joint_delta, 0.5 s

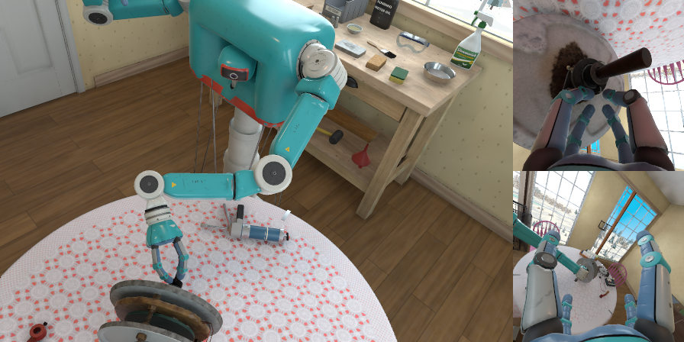R joints 54 51 5 124 102 -62 111, 380 -145 630, 31 95 -7, 91 -32 -27, 126, tips 0 -73 123, 72 0 123, 0 72 123, -72 0 123. L joints 52 25 -45 66 -4 -106 50, 597 364 175, 29 79 -54, -84 -7 -54, 21, tips 0 17 124, 18 0 123, 0 -17 123, -17 0 123. Torso joints 504. Camera 856 741 986, -56 -43 -70, -70 70 13

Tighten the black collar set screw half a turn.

R500500500500501500499500 L535449511380490490541499i500500500m500500500r500500500
